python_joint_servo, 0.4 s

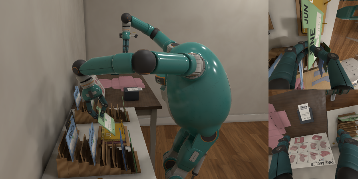R joints 106 95 -58 109 115 -110 -45, 386 -343 368, 1 0 -100, 0 100 0, 126, tips 0 -75 146, 12 74 147, -12 74 147. L joints 99 75 -87 85 -66 96 -142, 458 335 167, -35 -5 -94, -93 -12 35, 0, tips 0 -1 142, 12 -14 150, -12 -14 150. Torso joints 452. Base. Camera 285 1313 576, 2 -96 -28, -100 -3 1
right.servo_j([1.858, 1.658, -1.013, 1.904, 2.016, -1.916, -0.785])
right.gripper.move(0.126)
right.move_thumb(0.000, -0.075, 0.146)
right.move_index(0.012, 0.074, 0.147)
right.move_middle(-0.012, 0.074, 0.147)
left.servo_j([1.736, 1.306, -1.514, 1.490, -1.154, 1.669, -2.480])
left.gripper.move(0.000)
left.move_thumb(0.000, -0.001, 0.142)
left.move_index(0.012, -0.014, 0.150)
left.move_middle(-0.012, -0.014, 0.150)
torso.move(0.452)
base.move(0.000, 0.000, 0.000)

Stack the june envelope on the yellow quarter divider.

right.servo_j([1.860, 1.659, -1.011, 1.903, 2.017, -1.918, -0.785])
left.servo_j([1.704, 0.975, -1.574, 1.090, -0.997, 1.868, -2.547])
left.move_thumb(0.000, -0.010, 0.138)
left.move_index(0.012, -0.001, 0.144)
left.move_middle(-0.012, 0.000, 0.144)
